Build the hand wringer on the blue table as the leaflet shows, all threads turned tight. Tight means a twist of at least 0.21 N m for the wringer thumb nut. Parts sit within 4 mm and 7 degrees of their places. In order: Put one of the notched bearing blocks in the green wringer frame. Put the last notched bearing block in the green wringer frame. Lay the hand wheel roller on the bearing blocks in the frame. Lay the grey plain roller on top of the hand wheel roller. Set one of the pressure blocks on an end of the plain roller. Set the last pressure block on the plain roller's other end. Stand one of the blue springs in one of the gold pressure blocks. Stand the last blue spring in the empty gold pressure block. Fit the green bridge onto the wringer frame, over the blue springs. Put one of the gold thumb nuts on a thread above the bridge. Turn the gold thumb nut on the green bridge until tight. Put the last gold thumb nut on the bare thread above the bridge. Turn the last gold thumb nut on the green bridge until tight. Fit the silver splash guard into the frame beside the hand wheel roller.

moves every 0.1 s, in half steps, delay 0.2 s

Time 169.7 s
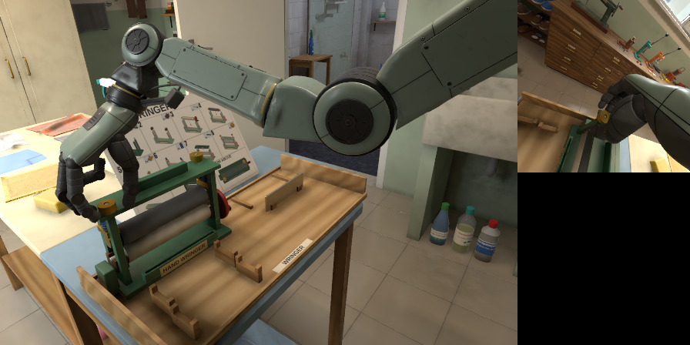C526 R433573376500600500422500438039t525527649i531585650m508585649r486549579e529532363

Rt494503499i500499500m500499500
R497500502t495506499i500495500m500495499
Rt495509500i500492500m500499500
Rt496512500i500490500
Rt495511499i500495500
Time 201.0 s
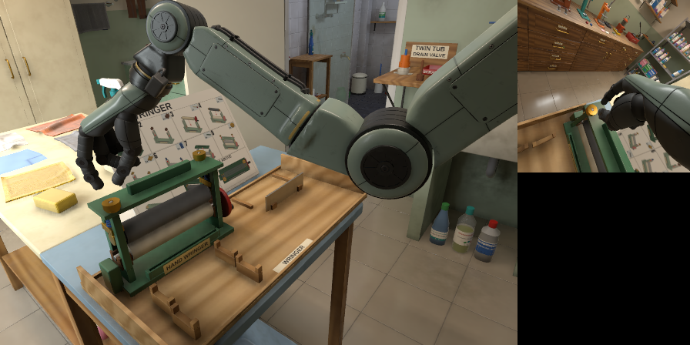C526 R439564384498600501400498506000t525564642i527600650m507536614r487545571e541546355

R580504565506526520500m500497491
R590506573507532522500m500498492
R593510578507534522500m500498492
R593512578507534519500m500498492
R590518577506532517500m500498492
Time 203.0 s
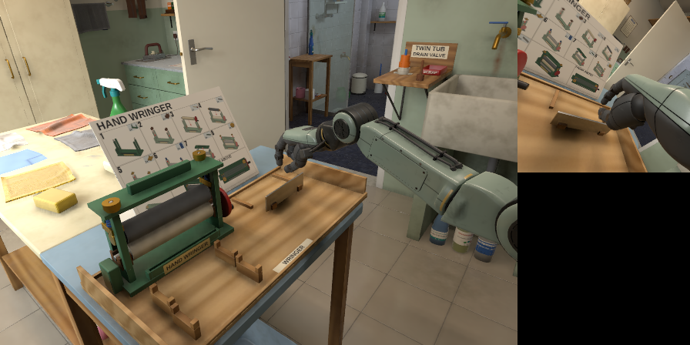C526 R517601454484594529454466582000t525565642i527600650m506539592r487545571e591568343

Rm501501494
Rm501501494
R500500500m501501494
Rm500502494
hold
Rm500502495
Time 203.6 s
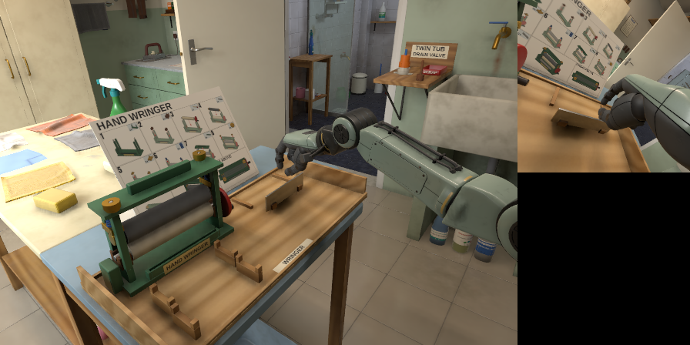C526 R517602454484594530454466582000t525565642i527600650m507542586r487545571e591568343

Rm500502495
Rm500503496
R500502500m500503496
R500512500m500503497
R500526500
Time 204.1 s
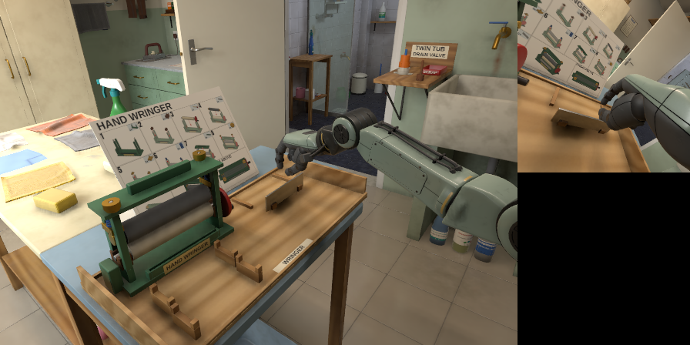C526 R517602454484594530454466582000t524565642i527600650m507546580r487545571e591568343

R501544497
R501552497
R499544498
R500528500
R500514500
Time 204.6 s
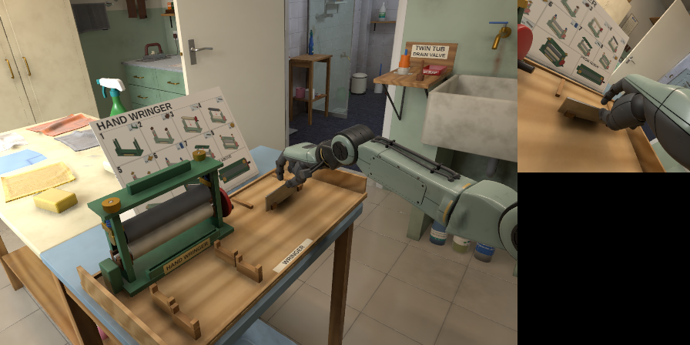C526 R517613453484594530454466582000t524565642i527600650m507548578r487545571e591568342

R502508499
hold
R500500500
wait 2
Rt501504497i500491500
Ri501491501
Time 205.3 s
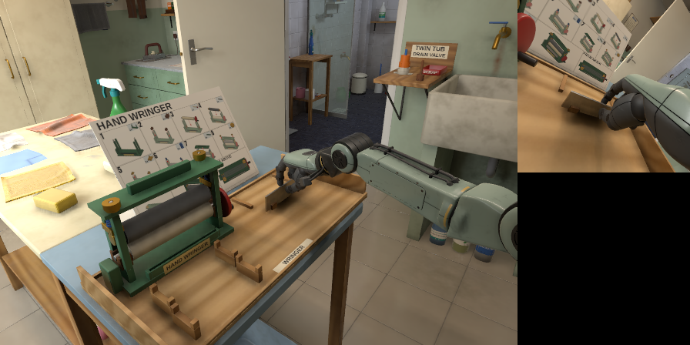C526 R517615453484594530454466582000t524565642i527600650m507548578r487545571e591568342

Ri502492502
Rt500503497i501492501
Rt500503497i500492501
Rt499503498i500492501
Ri500492501
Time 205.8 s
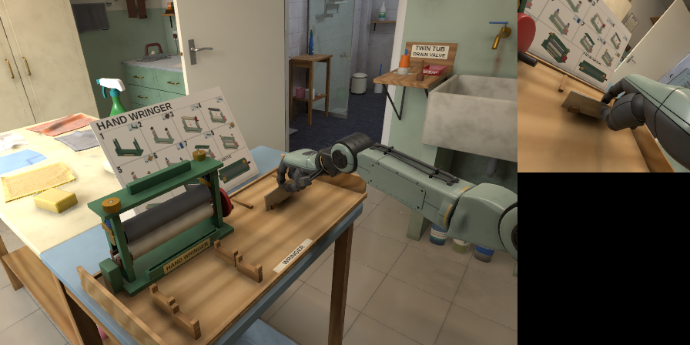C526 R517615453484594530454466582000t525569638i529587652m507548578r487545571e591568342

Rt499501501i500492500
Rt500503501i499491500
R500502500498500501500t501505500i499490499
Rt501504500
Rt502503500
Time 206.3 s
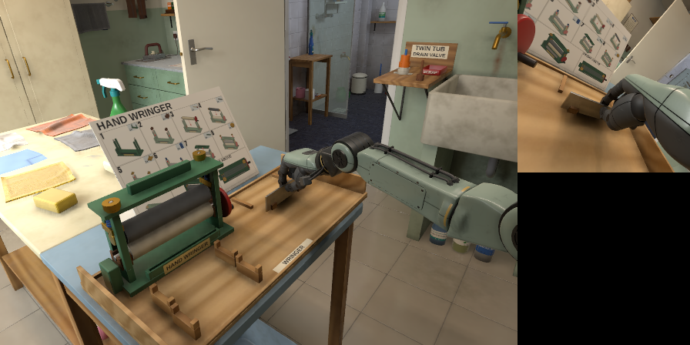C526 R517614453483594530454466582000t523567641i529584654m507549578r487545571e591568342

R500502500
R499492498
R499476498
R497454495504502502500
R494438483507502507500
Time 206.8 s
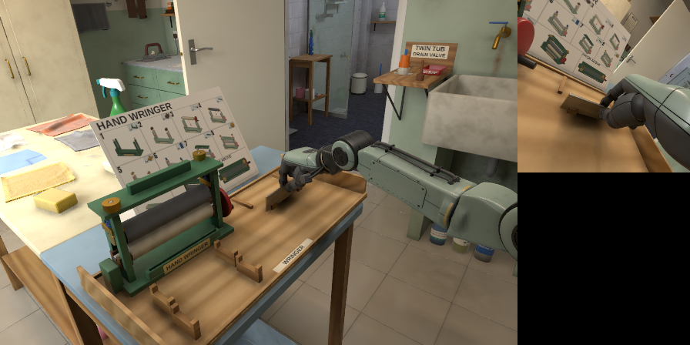C526 R517612453484594529454467582000t523565643i529582654m507549578r487545571e591568342

R479440449509500511500
R464452418511502514500
R454474399513502516500
R447492392513500513500
R442502395509500511500
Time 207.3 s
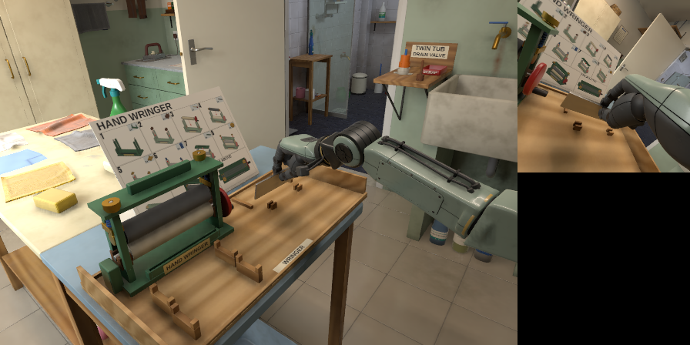C526 R509598437475589538460454580000t523565643i529581654m507549578r487545571e598570331

R436504404507502507500
R426504412
R417504415
R407504422498500497500
R397504429497502492500
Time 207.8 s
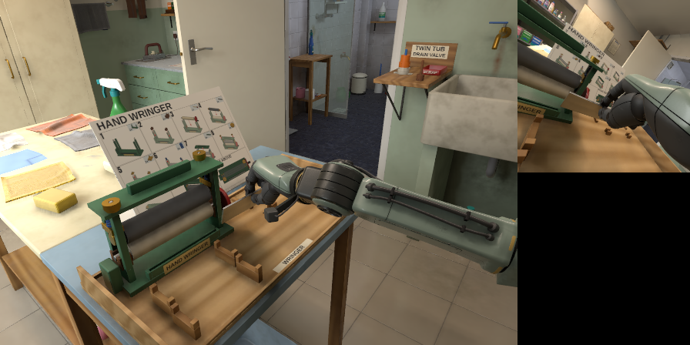C526 R490599411471585544464447577000t523565643i529581654m507549578r487545571e600570328

R396502434496502491500
R402500440493500490500
R420502454493500490500
R443502468
R469506482496498498500
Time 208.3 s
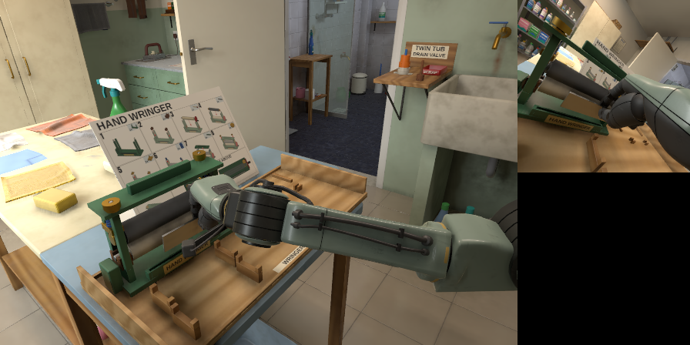C526 R464600394479588542461453579000t523565643i529581654m507549578r487545571e577567332

R491510494
R499510498
R502508499
hold
hold
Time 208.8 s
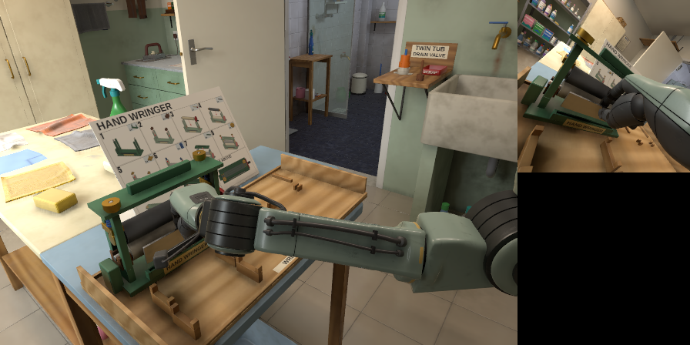C526 R460602391480589541460454579000t523565643i529581654m507549578r487545571e573566332

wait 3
R499500503
R500502504499496498500
R500502507495492496500
R499502510494492494500
R499502510495494496500
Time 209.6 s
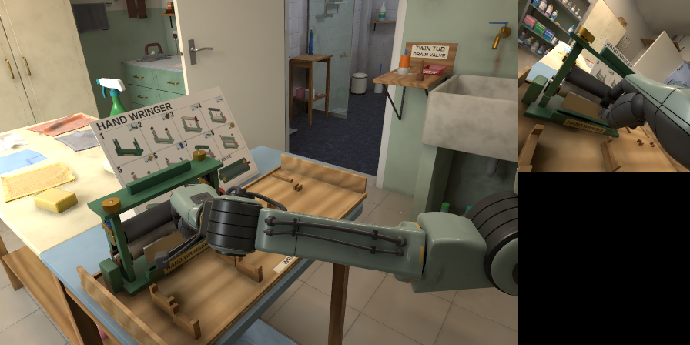C526 R460603392480590539458456579000t523565643i529581654m507549578r487545571e573566333

R500502504498494497500
R501506502
R500508500500500500500
R502508499
R503504498
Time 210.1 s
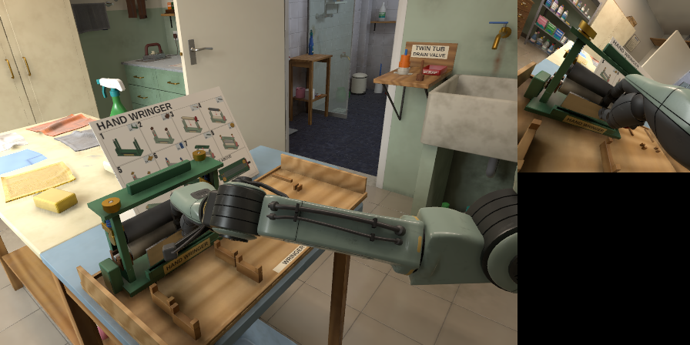C526 R460604393481591536453460578000t523565643i529581654m507549578r487545571e573566334

R505504497
R502502496
R497502499494500494500
R492502503487500491500
R492506505487500494500
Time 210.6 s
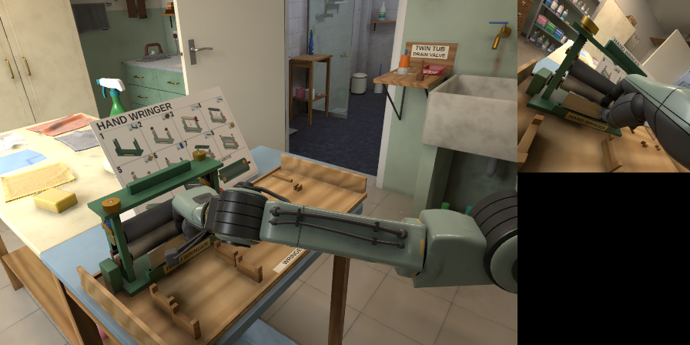C526 R461606393482592535452460579000t523565643i529581654m507549578r487545571e573566334

R496510505488500496500
R498510504492500498500
R500512504493500500500
R501512502
R500508500
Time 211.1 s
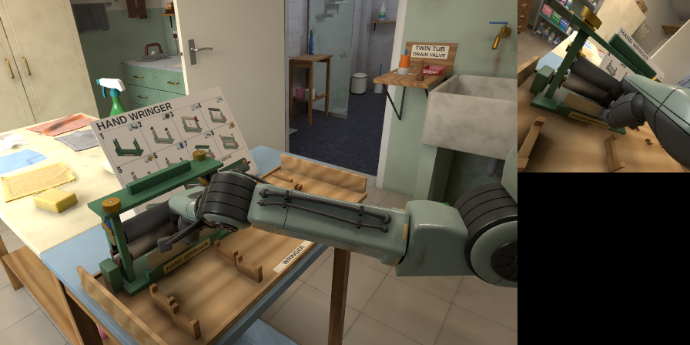C526 R459608393486596525451471582000t523565643i529581654m507549578r487545571e570565336

hold
hold
hold
Rt498494502i498508499
Rt497490504i496508499
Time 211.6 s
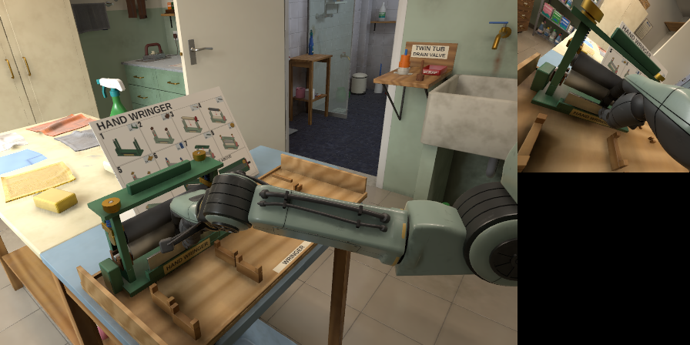C526 R459610394486596524451472583000t523565643i529581654m507549578r487545571e570565336

Rt496486505i495508499
Rt498493503i495508499
R499500503t501502500i498508499
Rt502507498i503508499
Ri506508499
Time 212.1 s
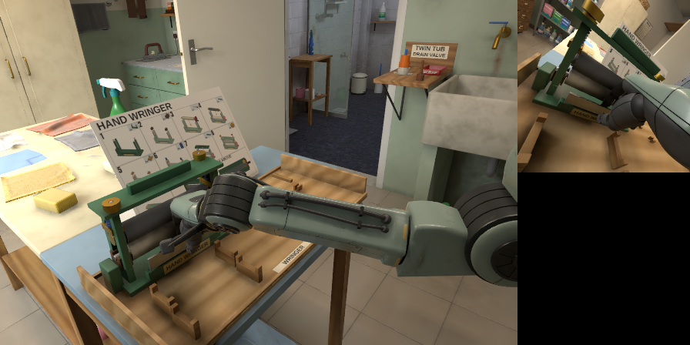C526 R460610393486596524451472582000t520554648i523585651m507548578r487545571e570565336

Ri506508499
Ri506507499
Rt500501499i506507499
Ri505508499
Ri503509500
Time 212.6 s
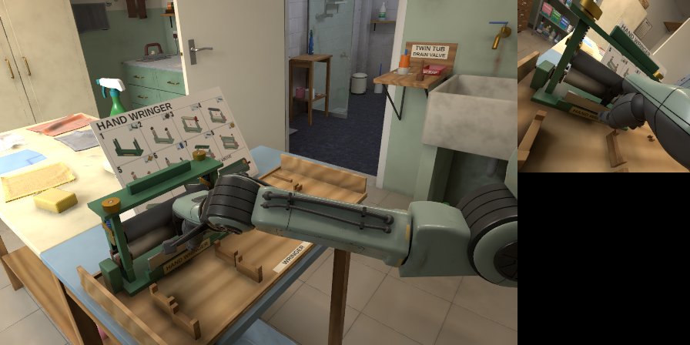C526 R461610393486596524452472583000t522559646i529585649m507548578r487545571e571565336

Ri500510502
Ri497507502
R489494502500498500500i495504502
R492488503505498504500i494505501
R498480501511498510500i496506501
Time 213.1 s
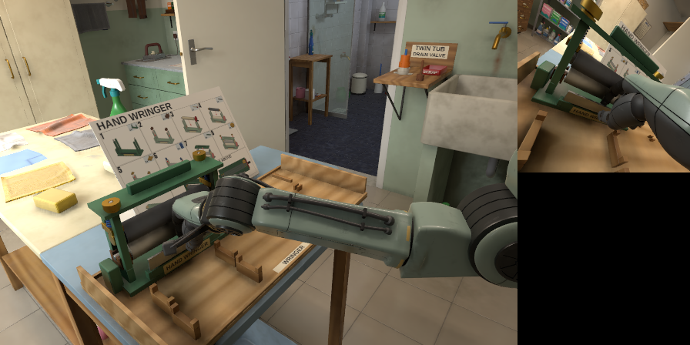C526 R460610393485596524451471582000t522560645i526586650m507548578r487545571e571565336

R507472496514500515500i500507501
R515466490513500516500i505503500
R529456482t500498501i506498499
R543446475t499493502i503495499
R557430466502500499500t498490502
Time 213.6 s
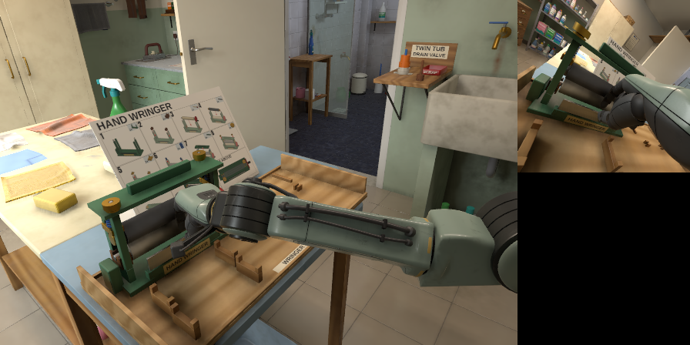C526 R463601391475591533455458579000t522560646i527591651m507548578r487545571e579567333

R565422461t498491502
R563426462t499493502i499499500
R553440468t499496501
R535460480
R518478491
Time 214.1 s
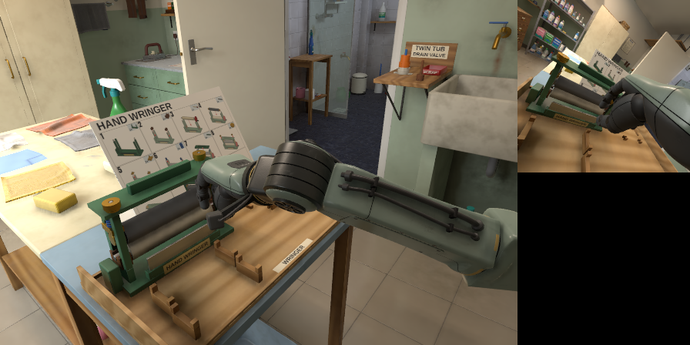C526 R479582382474590534455457578001t520548649i527587650m507548578r487545571e592569329

R508490495
hold
R502500499
hold
hold
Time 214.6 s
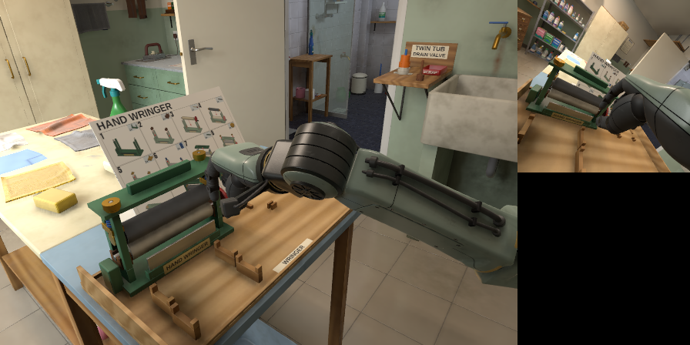C526 R481579380475591534454458578001t520547649i527587650m507548578r487545571e594570329

hold
hold
hold
hold
hold
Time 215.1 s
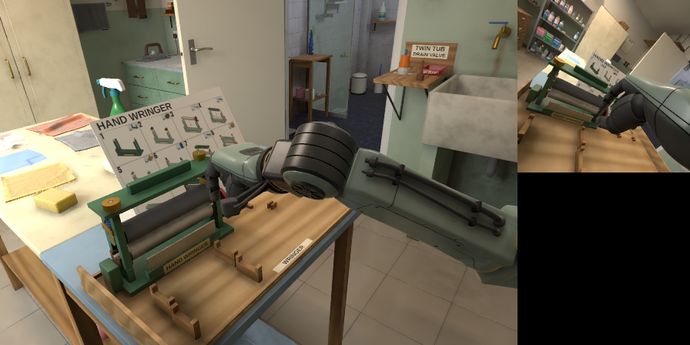C526 R481579380475591534454458578001t520547649i527587650m507548578r487545571e593570329

hold
hold
hold
hold
hold
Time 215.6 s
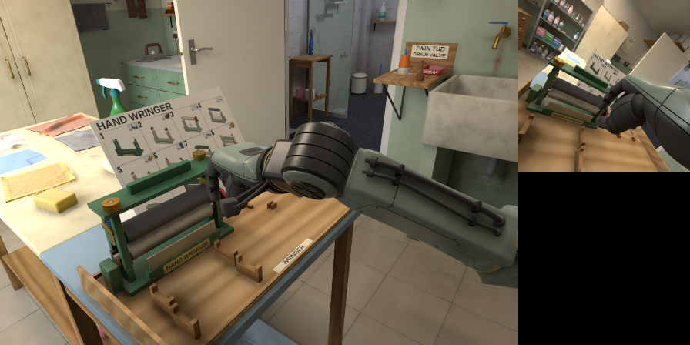C526 R481579380475591534454458578001t520547649i527587650m507548578r487545571e593570329

done
